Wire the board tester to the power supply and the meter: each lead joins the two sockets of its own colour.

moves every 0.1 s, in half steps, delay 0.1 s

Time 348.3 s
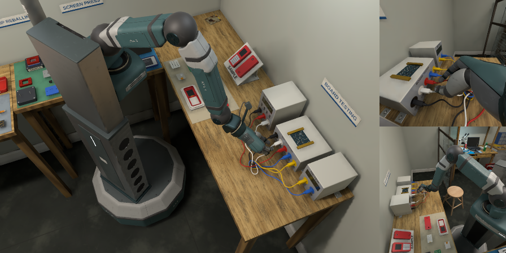C556 R566757403571566522530500405008t515531624i515562625m506544574e484644435

R450458483500506500500i500520500
R442450480500508500500
R439448477500510500500
R441450477500510500500
R446454482500508500500
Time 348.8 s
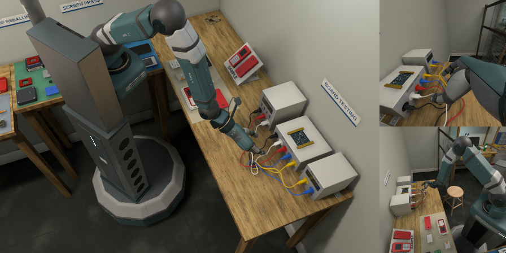C556 R551745398573566517523500403041t515509624i515585625m506544574e474631435

R459466485500506500500
R473478491501504501500
R487490493
R497496497500500500500
hold
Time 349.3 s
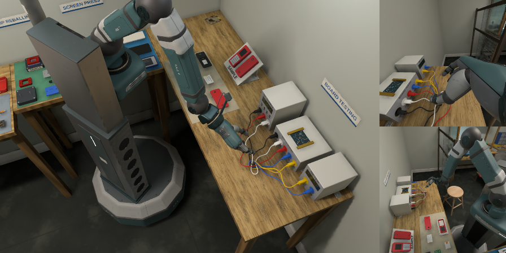C556 R543738395573567514519500402042t515508624i515585625m506544574e469625436

hold
R500500500500500500500
hold
hold
hold
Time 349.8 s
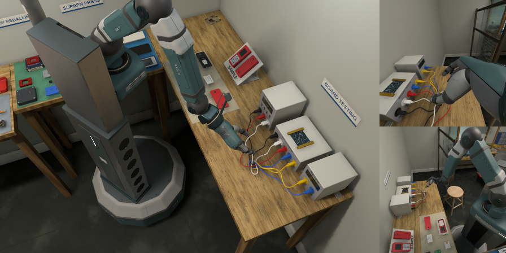C556 R543738395573567514519500402042t515508624i515585625m506544574e469625435

hold
hold
hold
hold
hold
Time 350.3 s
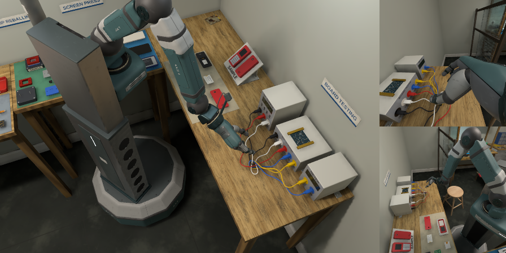C556 R543738395573567514519500402042t515508624i515585625m506544574e469625435

done
